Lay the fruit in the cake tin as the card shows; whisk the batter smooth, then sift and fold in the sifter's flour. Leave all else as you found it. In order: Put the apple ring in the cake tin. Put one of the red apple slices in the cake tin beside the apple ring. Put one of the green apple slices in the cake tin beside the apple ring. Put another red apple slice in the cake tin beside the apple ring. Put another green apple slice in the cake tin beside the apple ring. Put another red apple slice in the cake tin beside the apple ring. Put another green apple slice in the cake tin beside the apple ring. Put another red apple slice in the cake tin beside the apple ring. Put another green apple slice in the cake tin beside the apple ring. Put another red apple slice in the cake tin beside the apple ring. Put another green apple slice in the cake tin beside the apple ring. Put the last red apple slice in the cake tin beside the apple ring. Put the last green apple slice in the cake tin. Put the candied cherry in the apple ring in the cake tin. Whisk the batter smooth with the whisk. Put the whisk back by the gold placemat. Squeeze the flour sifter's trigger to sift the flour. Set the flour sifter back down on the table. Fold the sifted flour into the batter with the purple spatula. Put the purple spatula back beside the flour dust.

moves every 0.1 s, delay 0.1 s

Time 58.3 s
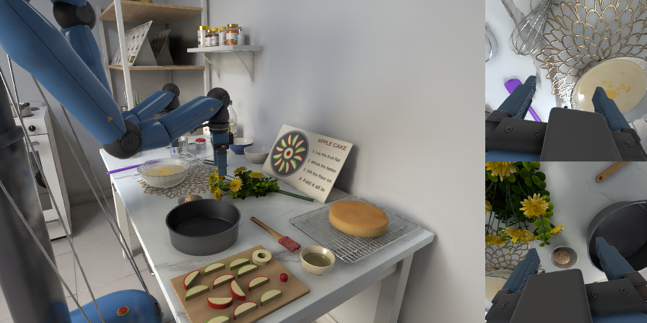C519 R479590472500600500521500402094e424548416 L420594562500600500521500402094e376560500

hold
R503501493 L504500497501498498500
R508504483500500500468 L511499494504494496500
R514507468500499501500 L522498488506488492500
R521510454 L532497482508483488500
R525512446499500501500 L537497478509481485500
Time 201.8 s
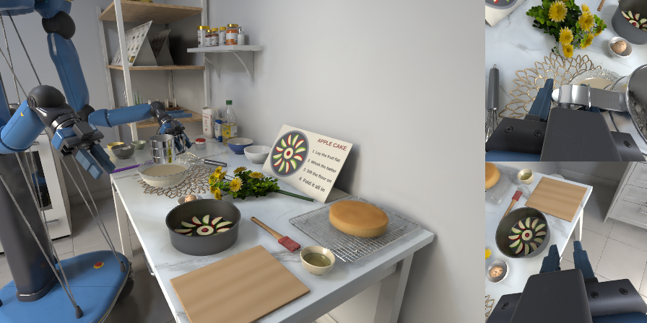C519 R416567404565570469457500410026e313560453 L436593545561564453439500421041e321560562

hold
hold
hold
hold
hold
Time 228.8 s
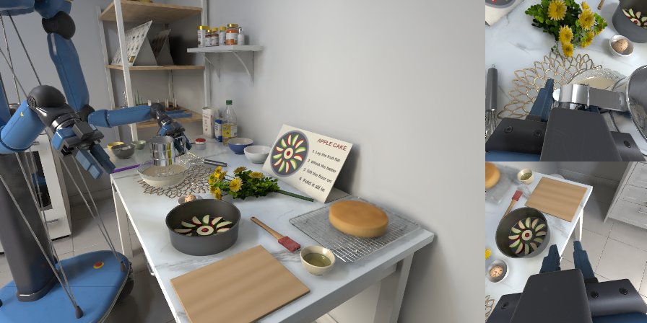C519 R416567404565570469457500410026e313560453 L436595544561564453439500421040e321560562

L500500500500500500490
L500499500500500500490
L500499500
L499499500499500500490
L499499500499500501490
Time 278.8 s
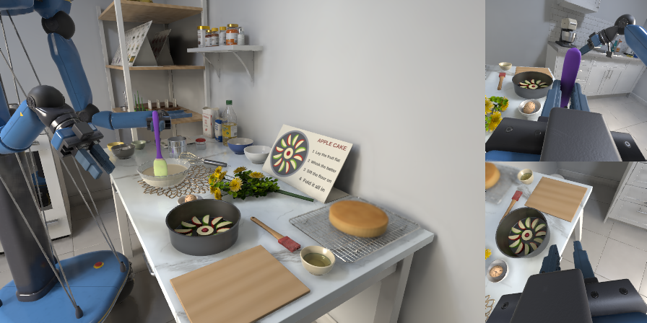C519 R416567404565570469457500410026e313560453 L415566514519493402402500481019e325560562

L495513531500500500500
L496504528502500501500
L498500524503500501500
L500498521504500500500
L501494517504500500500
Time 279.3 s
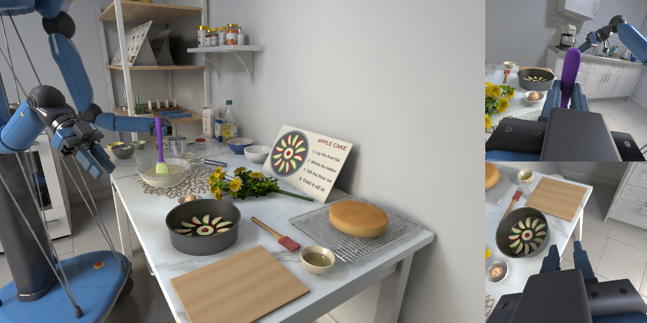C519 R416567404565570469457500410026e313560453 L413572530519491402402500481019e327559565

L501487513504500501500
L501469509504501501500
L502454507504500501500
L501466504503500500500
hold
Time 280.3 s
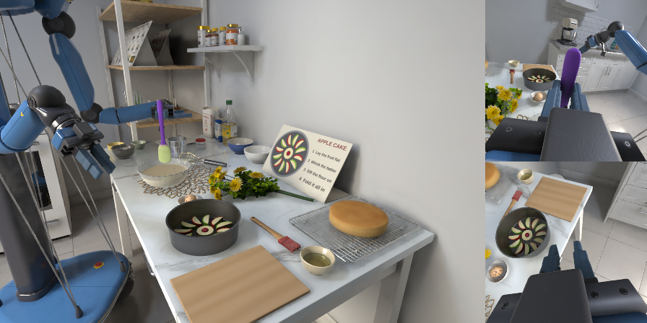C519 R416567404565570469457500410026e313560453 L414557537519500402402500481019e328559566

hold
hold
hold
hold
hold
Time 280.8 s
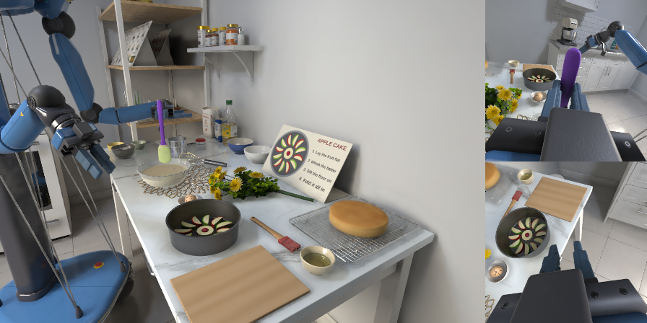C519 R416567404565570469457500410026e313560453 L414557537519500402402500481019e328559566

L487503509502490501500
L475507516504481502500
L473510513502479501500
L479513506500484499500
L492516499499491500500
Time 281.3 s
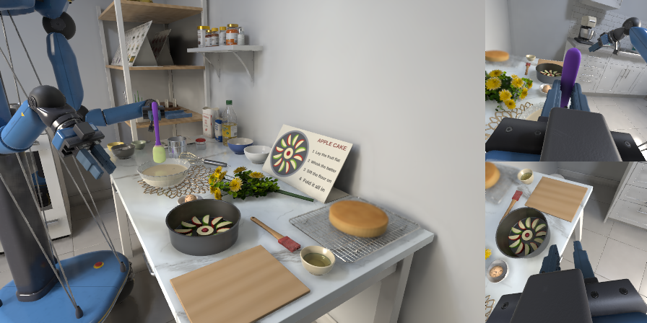C519 R416567404565570469457500410026e313560453 L406560542540504408408500460019e311560560

L504518492500497501500
L513521485503500501500
L518522479505500502500
L524517467507500504500
L529511457508500505500
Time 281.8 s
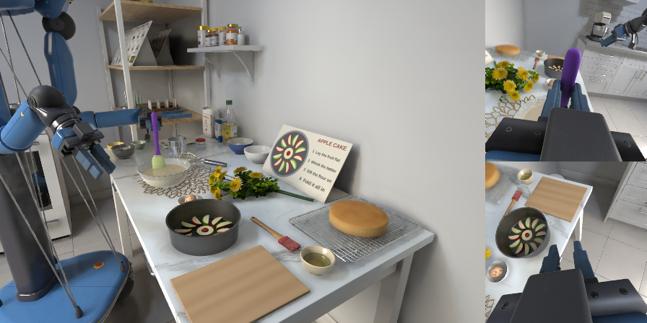C519 R416567404565570469457500410026e313560453 L408570536547507412412500453019e306560558

L531505457506500503500
L529500462503499501500
L525494473499495500500
L522486482497492499500
L518468482498494499500
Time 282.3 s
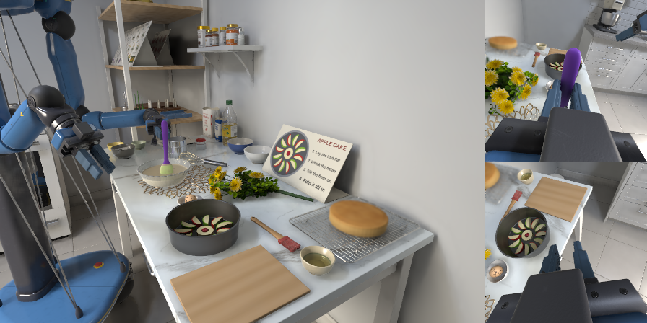C519 R416567404565570469457500410026e313560453 L424572515549516414413500451019e315560561

L517455477500497500500
L522475474503495502500
L526503475504492503500
L516516487503494502500
L501518502501498500500
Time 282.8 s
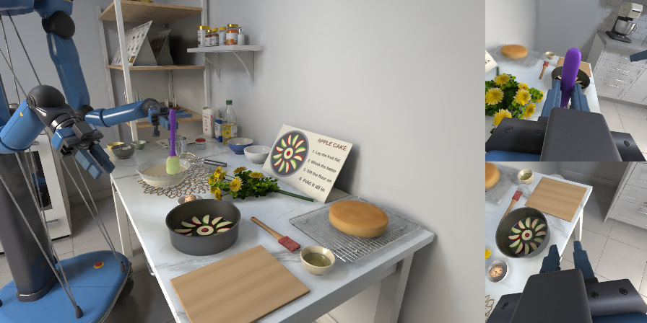C519 R416567404565570469457500410026e313560453 L435561503558518421419500441019e323560560

L487518517496500497500
L477516528491501494500
L467515538488505492500
L461513544487508491500
L464507543490505493500
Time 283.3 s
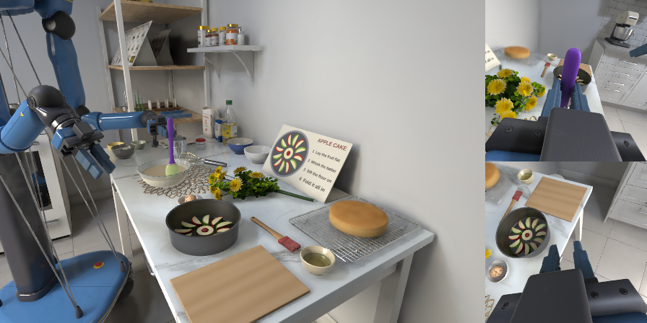C519 R416567404565570469457500410026e313560453 L427570514558506418418499442019e314560561

L470501539495503496500
L478496533500506499500
L485489527503510502500
L493469521505508503500
L501458516508504504500
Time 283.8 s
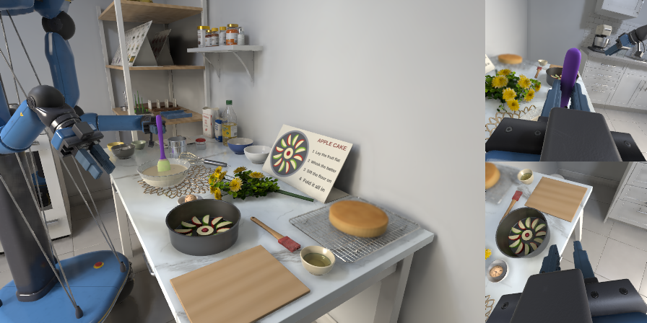C519 R416567404565570469457500410026e313560453 L413570534548497412412500452019e310560560

L507488505511505505500
L511527492512508506500
L513536480509506505500
L512526471507502503500
L510514467
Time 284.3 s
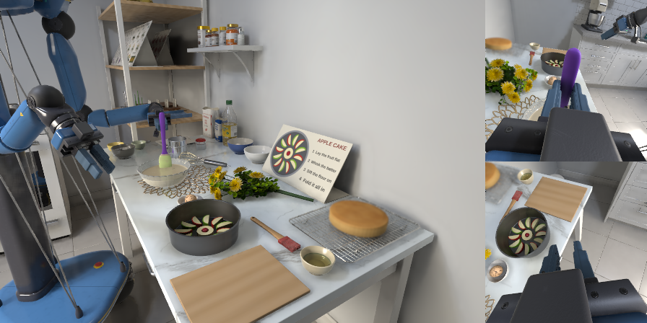C519 R416567404565570469457500410026e313560453 L416570533537516409407499462019e318560562

L509504466
L507499469499500499500
L505497474497500499500
L504493481496500499500
L502486489496500498500
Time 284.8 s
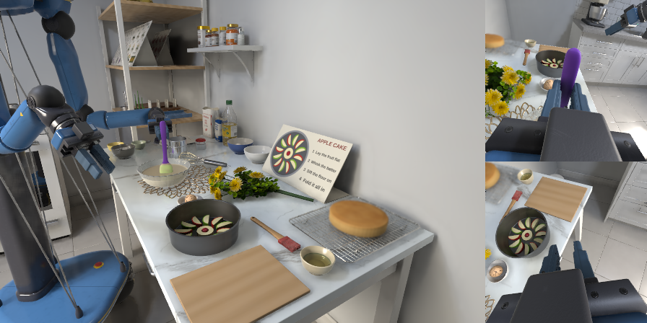C519 R416567404565570469457500410026e313560453 L421573516537517409407500462019e320560562

L499466501495499498500
L495452509494500498500
L495466508496500498500
L498487503
hold
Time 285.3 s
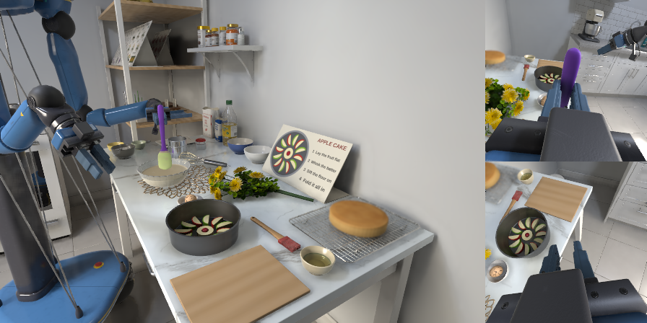C519 R416567404565570469457500410026e313560453 L420557516538509408408500462019e319560562

hold
hold
L500500500
hold
hold
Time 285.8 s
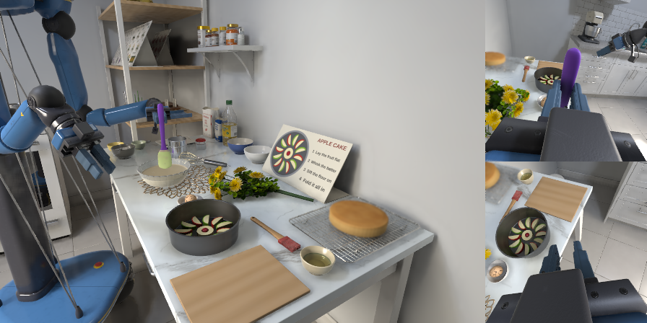C519 R416567404565570469457500410026e313560453 L420557516538508408408500462019e319560561

L497490501502501498500
L491483503507502495500
L478492506517504490500
L466506510527507485500
L459518515532509484500
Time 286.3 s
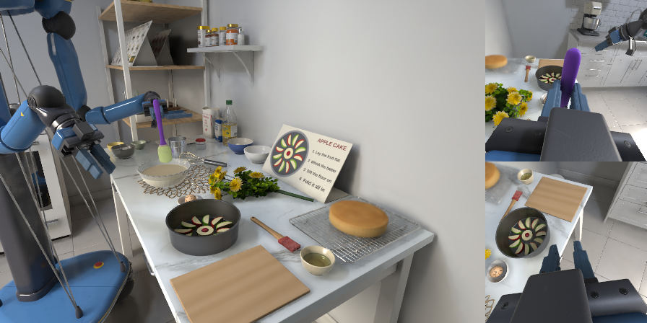C519 R416567404565570469457500410026e313560453 L416553518536517408407512466019e317560561

L457527518534510485500
L456535522536512488500
L455540527536513491500
L454544531535514494500
L454545533534515497500
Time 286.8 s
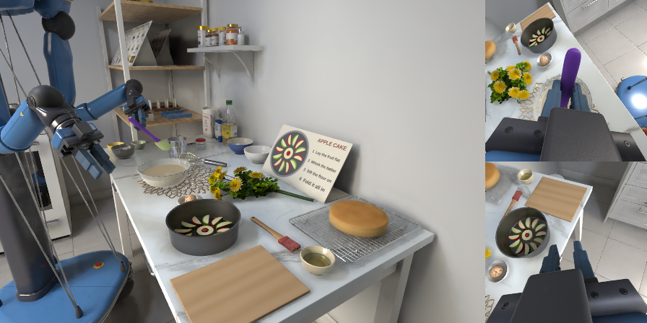C519 R416567404565570469457500410026e313560453 L392569529530563428412547505019e301560559

L454546535532516499500
L455546536530516502500
L457546537528516504500
L459547537526516506500
L462550535523515507500
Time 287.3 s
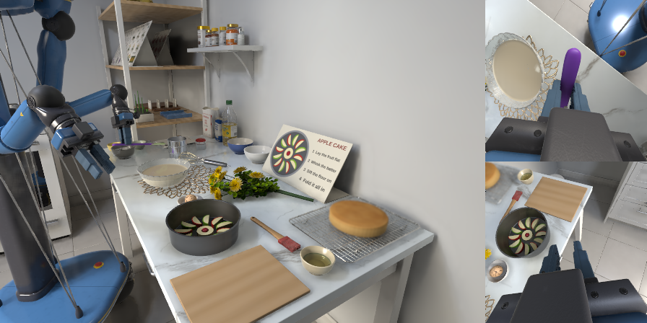C519 R416567404565570469457500410026e313560453 L368593548515594468421531553019e282555557

L466552531521514507500
L475553523516510506500
L484550515510506504500
L492538508505504501500
L498524502502501500523
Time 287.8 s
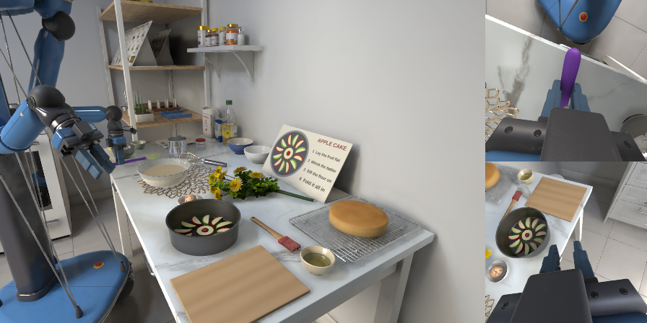C519 R416567404565570469457500410026e313560453 L353621562500600498433501574019e274552559

L500512500500500500500
L500503500
hold
hold
hold
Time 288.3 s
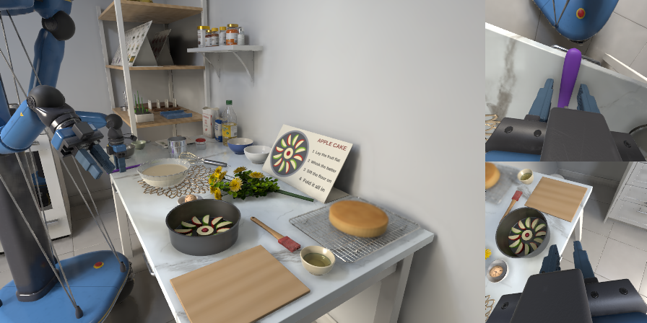C519 R416567404565570469457500410026e313560453 L352627563500600500434500575042e274552559

L500498500
L500490500
L501480500
L505468500500500499500
L511457501501499498500
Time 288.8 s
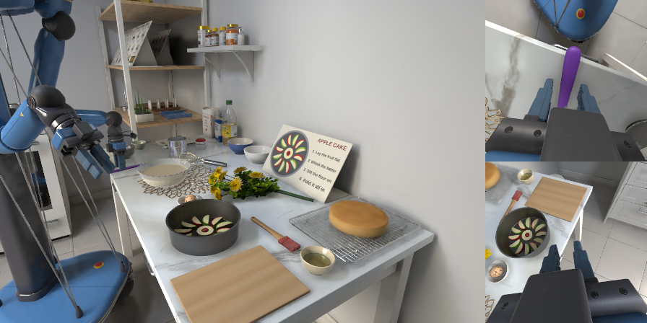C519 R416567404565570469457500410026e313560453 L353623563500600500434500575042e274551559

L520453502501499496500
L528455502501499494500
L536462502501500491500
L541470502500501490500
L535480502500501492500
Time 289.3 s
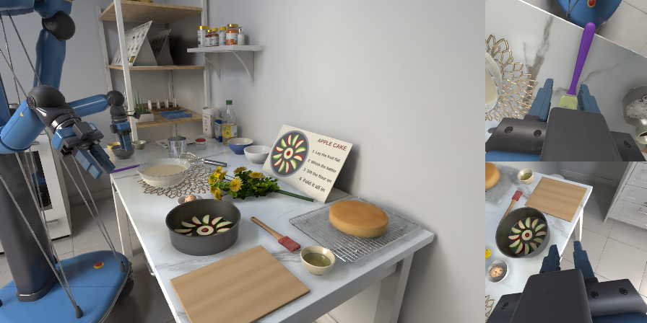C519 R416567404565570469457500410026e313560453 L365600564511599501433506574042e280554559

L525488501500501494500
L512495500
hold
L500500500
hold
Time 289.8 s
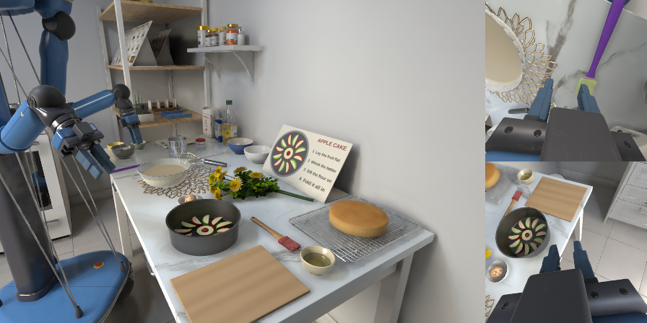C519 R416567404565570469457500410026e313560453 L376594564519598501435512575042e288557560

hold
hold
hold
hold
hold
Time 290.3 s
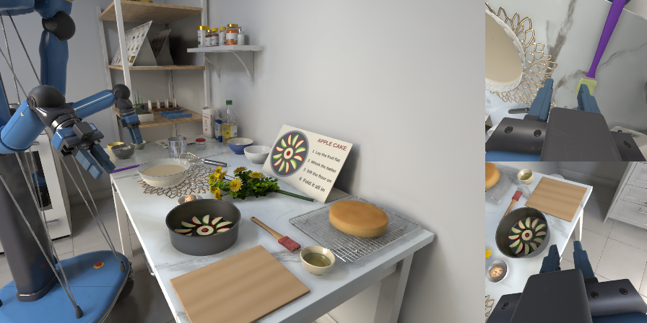C519 R416567404565570469457500410026e313560453 L376594564519598501435512575042e288557560

hold
hold
hold
hold
hold
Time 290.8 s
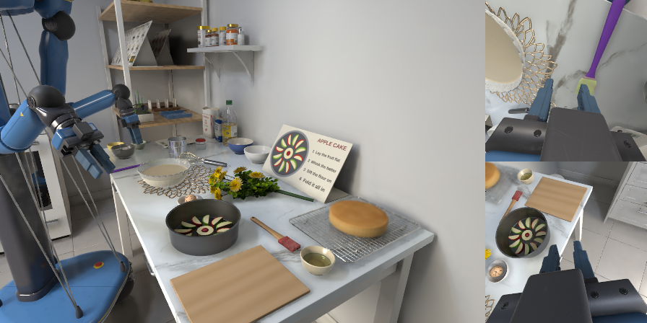C519 R416567404565570469457500410026e313560453 L376594564519598501435512575042e288557560

hold
hold
hold
hold
hold
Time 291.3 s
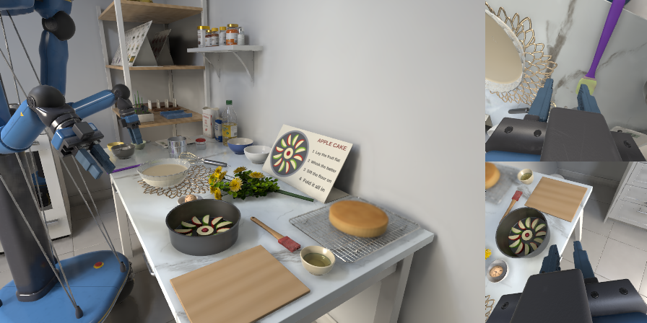C519 R416567404565570469457500410026e313560453 L376594564519598501435512575042e288557560

hold
hold
hold
hold
hold
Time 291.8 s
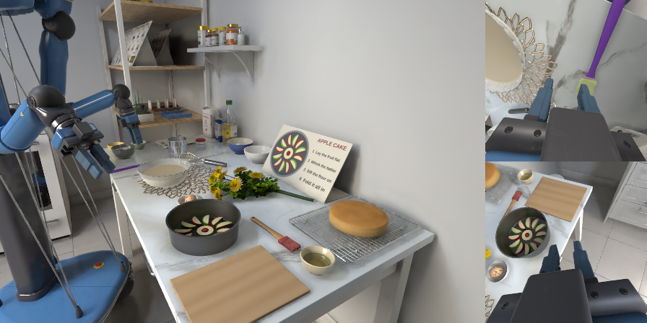C519 R416567404565570469457500410026e313560453 L376594564519598501435512575042e288557560

done
